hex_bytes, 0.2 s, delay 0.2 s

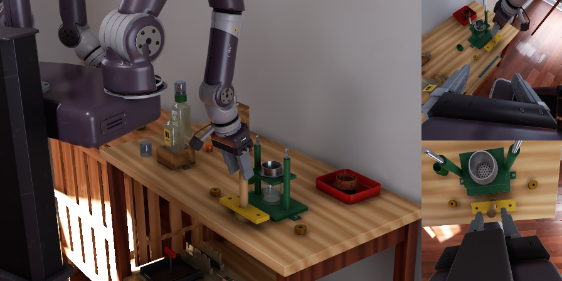R 52 679 1567, 24 95 20, 64 0 -77, 42. L -206 527 1673, 64 73 -22, -40 7 -92, 94. Base. Camera 813, -1 36 93, 100 3 0

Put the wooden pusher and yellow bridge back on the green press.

7F98038567FD7F88098E88018047FE800800800000800800800
